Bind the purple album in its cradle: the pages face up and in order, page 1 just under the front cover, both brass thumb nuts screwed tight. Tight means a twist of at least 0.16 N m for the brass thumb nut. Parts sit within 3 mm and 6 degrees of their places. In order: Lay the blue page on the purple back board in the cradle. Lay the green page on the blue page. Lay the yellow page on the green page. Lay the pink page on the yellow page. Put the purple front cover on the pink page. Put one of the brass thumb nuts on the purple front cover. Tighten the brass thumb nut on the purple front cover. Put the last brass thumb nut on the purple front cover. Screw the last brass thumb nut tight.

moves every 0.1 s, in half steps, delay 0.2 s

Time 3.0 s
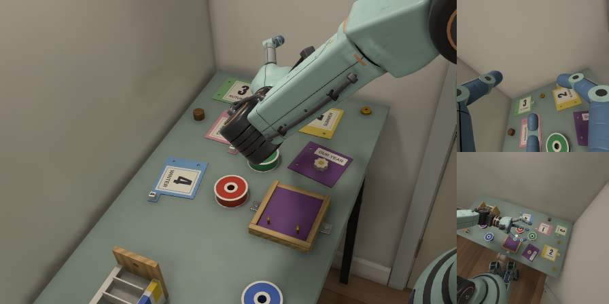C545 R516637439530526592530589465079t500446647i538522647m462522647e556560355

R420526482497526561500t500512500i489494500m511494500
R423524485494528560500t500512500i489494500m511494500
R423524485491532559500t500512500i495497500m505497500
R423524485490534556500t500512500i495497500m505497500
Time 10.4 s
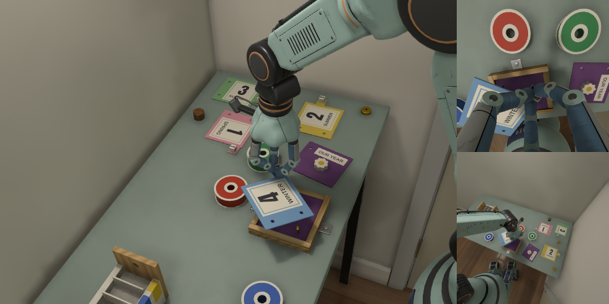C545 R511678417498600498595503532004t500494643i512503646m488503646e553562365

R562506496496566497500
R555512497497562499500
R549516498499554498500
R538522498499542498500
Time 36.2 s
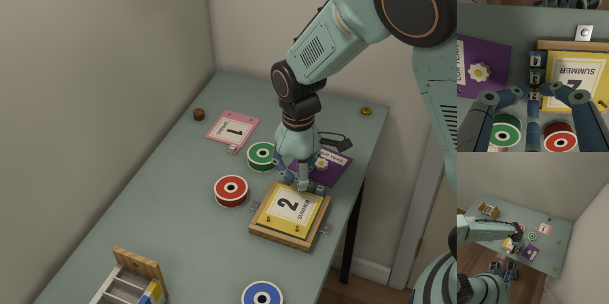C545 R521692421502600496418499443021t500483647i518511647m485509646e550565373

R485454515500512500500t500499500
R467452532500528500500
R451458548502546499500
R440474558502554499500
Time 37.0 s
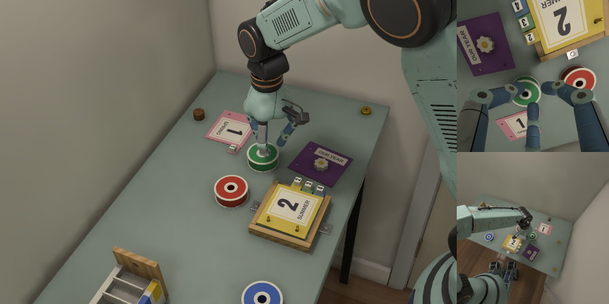C545 R504679438502600497400501493028t500478647i519511647m481511646e545569379

R439512559503558501500
R446522552504550503500
R457532542504540503500
R472536524501526502500
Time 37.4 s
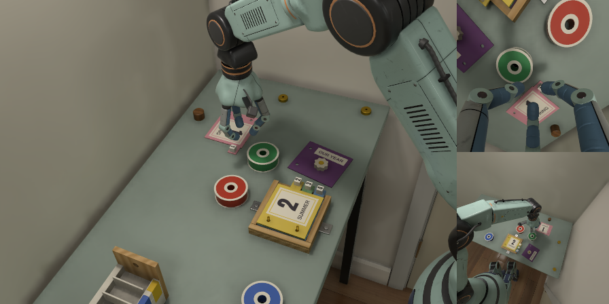C545 R491682451501600499406502535028t500478647i519511647m481511646e537579389

R488534511501512502500
R497522504
hold
hold
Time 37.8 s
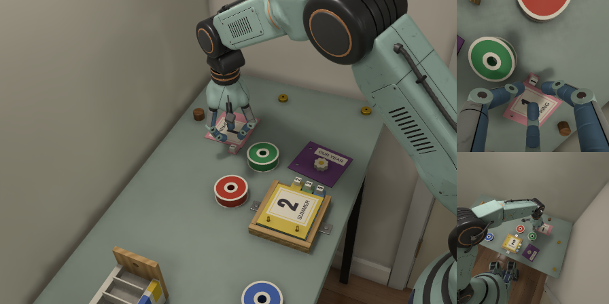C545 R488688455501600500411501546028t500478647i519511647m481511646e533584394

hold
R499510498
R499522498
R500530500
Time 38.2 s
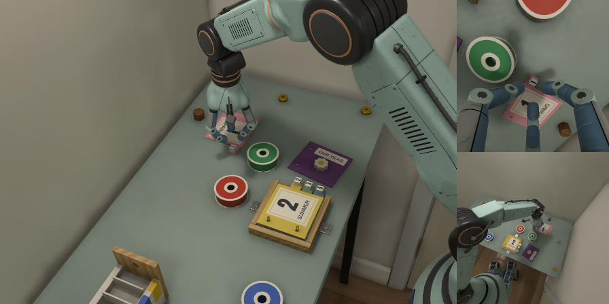C545 R488689455500600500411500546028t500478647i519511647m481511646e533584394

R500532500
R499528498
R500522500
R500516500
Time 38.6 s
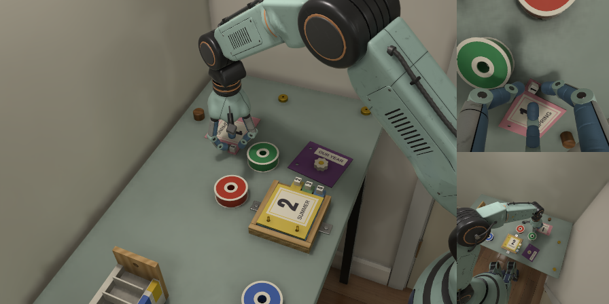C545 R488696454500600500411500546028t500478647i519511647m481511646e531587395

R500510500
hold
hold
hold
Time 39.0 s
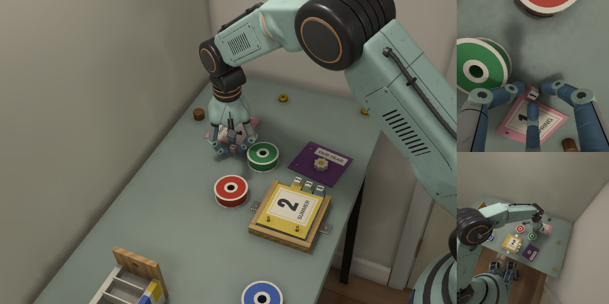C545 R488698454500600500411500546028t500478647i519511647m481511646e531588396

Rt500505500i496498500m504498500
hold
Rt500505500i496498500m504498500
Rt500505500i496498500m504497500
Rt500505500i496498500m504497500
Rt500505500i496497500m504497500
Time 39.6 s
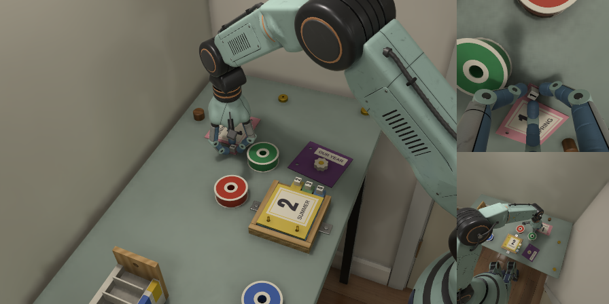C545 R488698454500600500411500546019t500484647i515509647m485509646e531588396

Ri498499500m502499500
Rt500504498i494497497m506497497
Rt500508495i488494493m511494493
Rt500512493i484491490m515491490
R500496500t500511494i485492491
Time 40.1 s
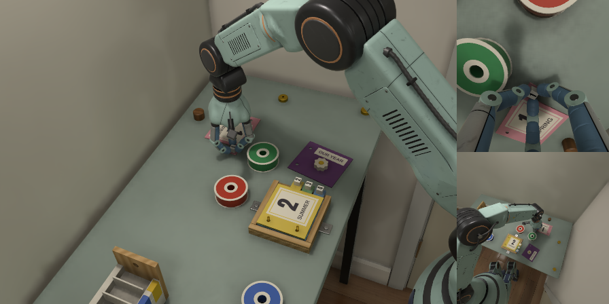C545 R488698454500600500411500546012t500488647i513507647m487507647e531588396

R500484500t500510495m514493492
R504466498500504500500
R506446494500512500500
R511438487499530498500
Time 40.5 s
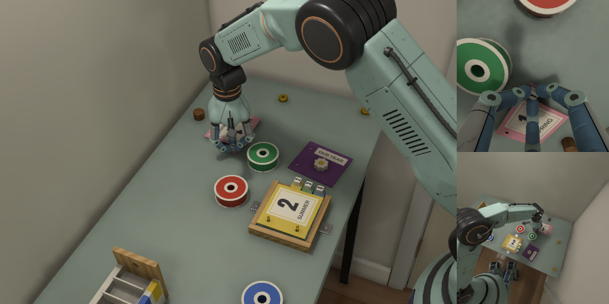C545 R488696454500600500411500546009t500489646i512507646m488506646e532586395

R517444481499550498500
R520458478500562500500
R520470478498566501500
R520480478497566499500
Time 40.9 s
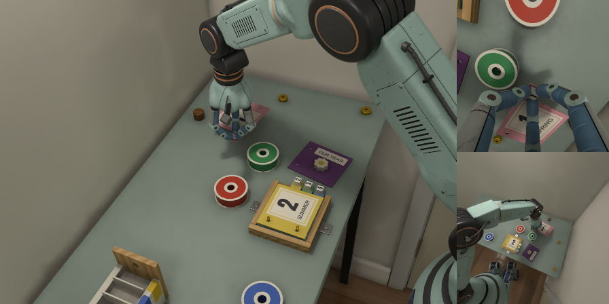C545 R491684451501600500428501569009t500489646i512507646m488506646e536579389

R522486479499568498500
R521488480499568498500
R520492478499566498500
R522494477499566498500
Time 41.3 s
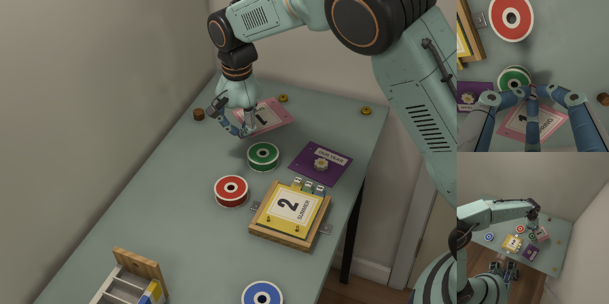C545 R495679446501600499471501596009t500489646i512507646m488506646e540574385

R522496477499566498500
R520496478499568498500
R521498480499566498500
R521500480499566498500
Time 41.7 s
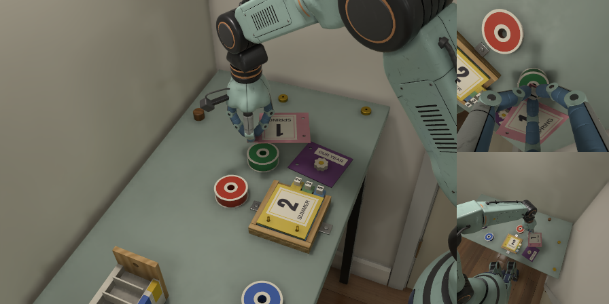C545 R500678441501600499521501598009t500489646i512507646m488506646e543571381

R522502477499568498500
R522500477499566498500
R520500478499566498500
R520502478499568498500
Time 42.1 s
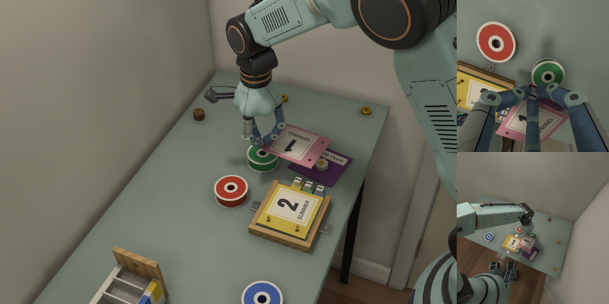C545 R504678436502600498566501575009t500489646i512507646m488506646e546568377

R522504477499568498500
R521502480501566497500
R521504480501566497500
R520506478499566498500
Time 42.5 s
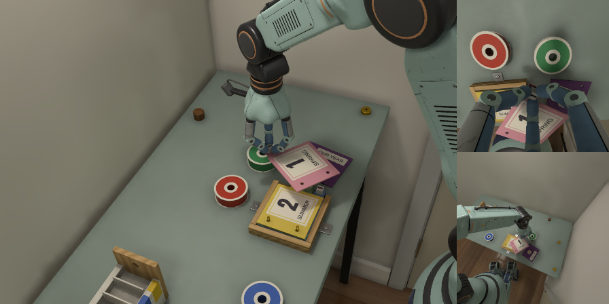C545 R509679431501600497594500533009t500489646i512507646m488506646e549566374

R522508477499566498500
R521512480501562497500
R515514482501554497500
R511518487499544498500i485493491m514494492
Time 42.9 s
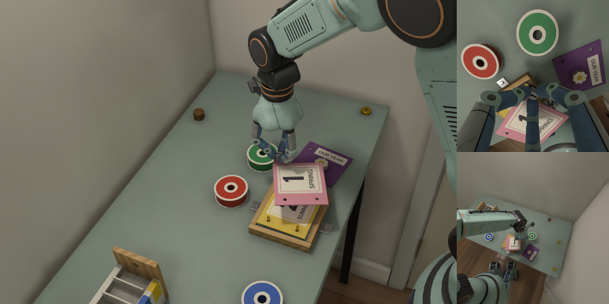C545 R513680426501600497599498484009t500489646i512507646m488506646e551564371

R509522491499530498500
R506520494500516500500
R501510497500506500500
hold
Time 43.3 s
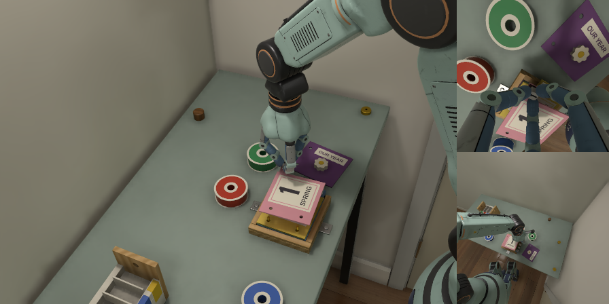C545 R515684424502600496590497457009t500489646i512507646m488507646e551564371

R500500500
hold
R500502500
R498506501
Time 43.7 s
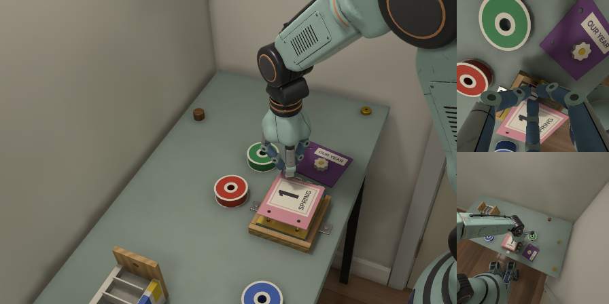C545 R516685423502600496590497456009t500489646i512507646m488507646e550564371

R498510501
R498512501499500498500
R498512501
R498508501
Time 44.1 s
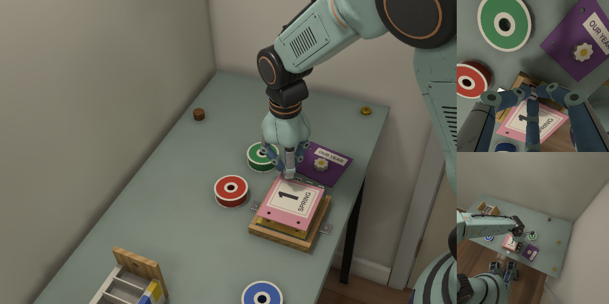C545 R515687423502600496590496456009t500489646i512507646m488507646e549565372

R500506500
R502506499
R500508500
R500510500
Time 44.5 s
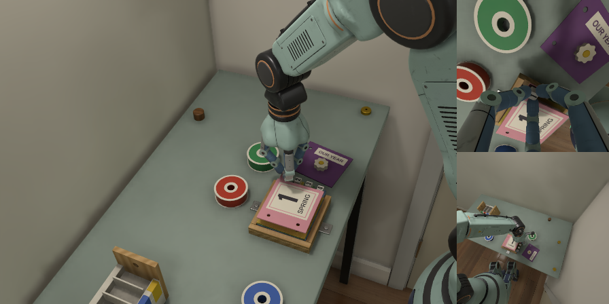C545 R515689424502600496590496456009t500489646i512507646m488507646e548566373

R500510500
R500508500
R500508500
R500510500
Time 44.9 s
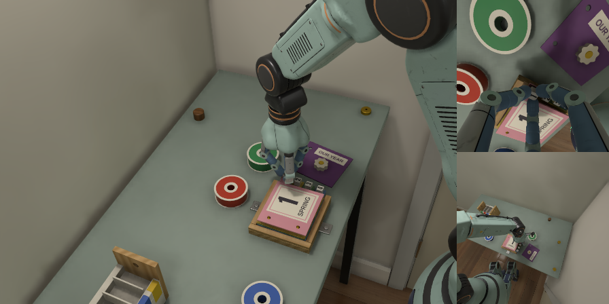C545 R515691424502600496590496456009t500489646i512507646m488507646e548566374

R500508500i485494491m515495492
hold
hold
R498500501
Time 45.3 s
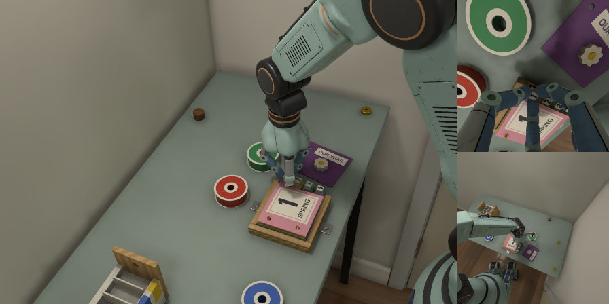C545 R515692424502600496590496456009t500489646i512507646m488507646e547567375

hold
R498500501
hold
hold
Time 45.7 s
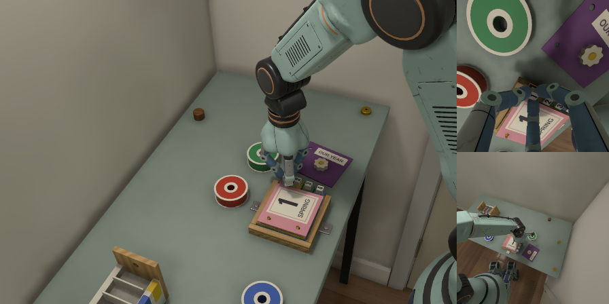C545 R515692424502600496590496456009t500489646i512507646m488507646e547567375

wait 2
Rt500504498i492497496m508497496
R500498500t500499500i499500500m501500500
Rt500498500i502501500m498501500
R500496500t500496500i503502500m497502500
R500488500t500488500i509505500m491505500
R503478501t500486501i512507500m488507500
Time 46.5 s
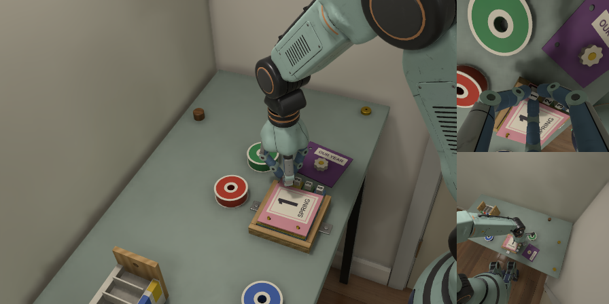C545 R515692424502600496590496456013t500488646i514508647m487508646e547567375

R513460507500502500500i508504500m491504500
R526448518501506502500t500495500m496502500
R555454538503516501500t500498500
R580474554504522500500
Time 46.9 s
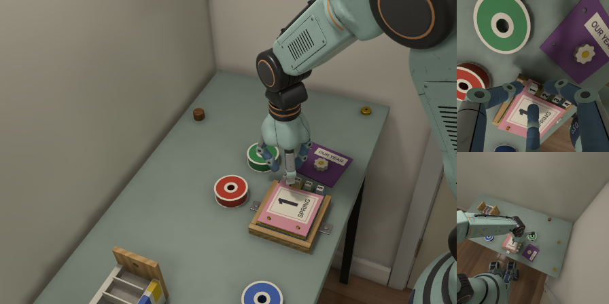C545 R516687424502600496589496455037t500474647i523514646m477514646e549565373

R581504556504522500500
R563530545504518500500
R538542527503510501500
R517540511502504499500
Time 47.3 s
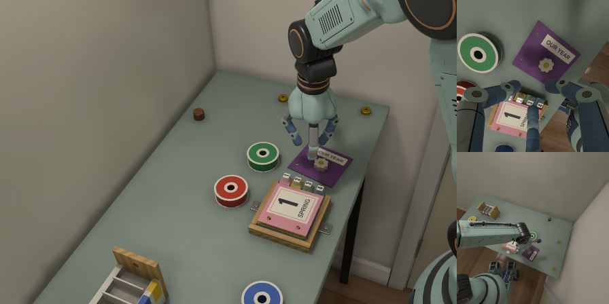C545 R532682435500600499581499442039t500473647i524514646m476514646e555563374

R505524502
R500508500
hold
hold
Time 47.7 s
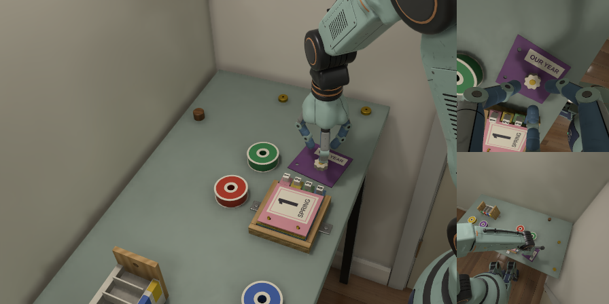C545 R536689437501600499579499439039t500473647i524514646m476514646e554565378

R500512500
R500524500
R502530499
R502532499
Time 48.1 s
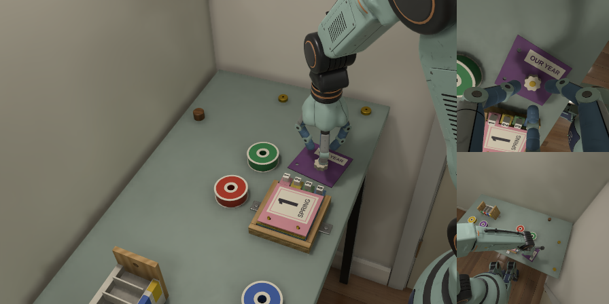C545 R536691438501600499580499439039t500473647i524514646m476514646e553566380

R500530500
R498522501
R500514500
R502510499
